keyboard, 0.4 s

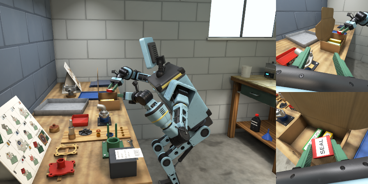R -227 462 1802, -48 61 -63, -78 2 62, 49. L -90 388 1357, -64 16 75, 77 22 60, 62. Base. Camera 578, 0 26 97, 100 -1 0

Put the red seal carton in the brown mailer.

R> d2 f17 s63 i2 q16 j2 x3 L> a42 f18 w47 k7 e9 l5 x12
